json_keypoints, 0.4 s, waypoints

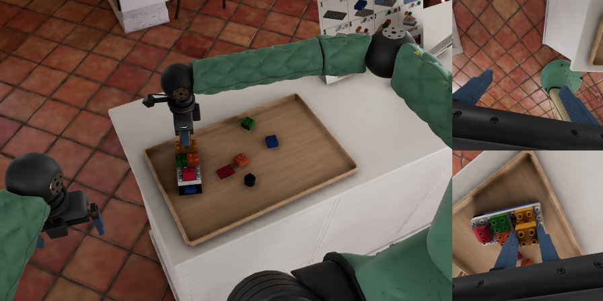R 700 271 107, 0 0 -100, 99 -13 0, 30. L 405 559 230, 0 0 -100, 0 -100 0, 110. Base. Camera -48 360 1033, 58 -16 -80, -26 -97 1
{"right": {"points": [699.6, 270.8, 226.7, 674.7, 273.9, 106.7, 724.7, 267.4, 106.7]}, "left": {"points": [405.7, 559.4, 350.3, 405.5, 494.3, 230.4, 405.4, 624.3, 230.3]}, "base": [0.0, 0.0, 0.000]}

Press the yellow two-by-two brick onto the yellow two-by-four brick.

{"right": {"points": [700.6, 271.0, 216.8, 680.6, 273.4, 96.8, 720.6, 268.3, 96.8]}, "left": {"points": [405.9, 559.5, 350.3, 405.5, 494.3, 230.4, 405.5, 624.3, 230.2]}}
